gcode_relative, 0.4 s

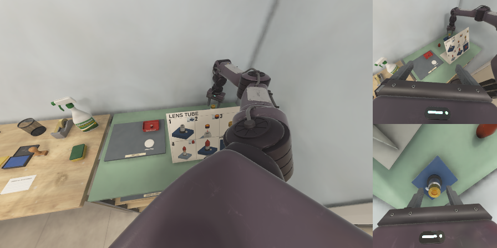R 380 -691 106, 0 0 -100, 99 16 0, 58. L 488 108 564, 12 -81 -57, -99 -9 -7, 110. Base. Head -50 51. Camera 105 -61 710, 41 -49 -77, -77 -64 0

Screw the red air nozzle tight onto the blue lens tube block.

T1 G91 G1 X3.4 Y4.5 Z25.1 A0.1 B0.1 C9.2 S58.2
